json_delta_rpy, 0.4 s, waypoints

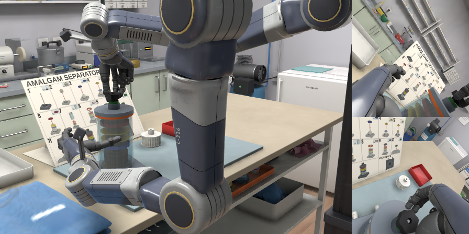R 605 -31 260, 0 0 -100, 44 -90 0, 47, tips 15 16 124, 24 78 125, 7 78 125, -10 41 66, -21 40 59. L 569 67 173, 34 -93 10, -94 -34 0, 96, tips 15 28 114, 21 -122 114, 4 -122 115, -13 -123 112, -28 -118 92. Base. Camera -280 663 515, 65 -70 -28, -73 -68 0

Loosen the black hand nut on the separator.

{"right": {"position": {"x": -0.1, "y": -0.3, "z": 0.2}, "rotation": {"roll": -0.1, "pitch": 0.3, "yaw": 0.1}, "grip": 0.40, "thumb": {"thumb_x": 0.0, "thumb_y": 5.0, "thumb_z": 0.0}, "index": {"index_x": 0.0, "index_y": -5.0, "index_z": 0.0}, "middle": {"middle_x": 0.0, "middle_y": -5.0, "middle_z": 0.0}, "ring": {"ring_x": -0.1, "ring_y": 0.1, "ring_z": -0.8}, "little": {"little_x": 0.0, "little_y": -1.0, "little_z": 0.0}}, "left": {"position": {"x": 0.0, "y": -1.3, "z": 0.1}, "rotation": {"roll": 0.2, "pitch": 0.0, "yaw": 0.1}, "thumb": {"thumb_x": 0.0, "thumb_y": -0.8, "thumb_z": 0.3}, "index": {"index_x": 0.0, "index_y": -0.2, "index_z": -0.7}, "middle": {"middle_x": -0.2, "middle_y": 0.3, "middle_z": 0.0}, "ring": {"ring_x": 0.0, "ring_y": 0.0, "ring_z": 0.1}, "little": {"little_x": -0.1, "little_y": -1.1, "little_z": -1.8}}, "base": {"forward": 0.5, "left": 0.4, "turn_left": 0.0}}
